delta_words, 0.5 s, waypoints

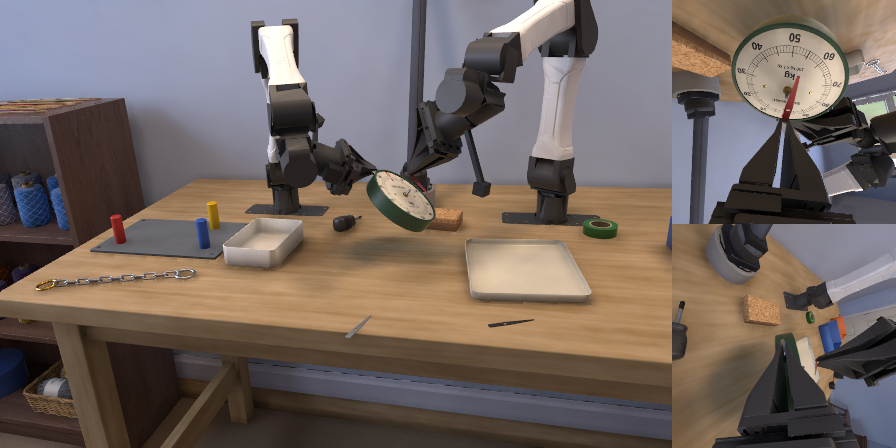R 51 280 1048, 86 45 26, 50 -85 -17, 6. L 129 271 985, -67 54 52, -73 -35 -58, 7. Camera 429, -2 35 94, 100 6 0

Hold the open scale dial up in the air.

R right 0 close 6 L left 3 down 10 away 5 tipaway 4 ccw 2 tipleft 4 close 7
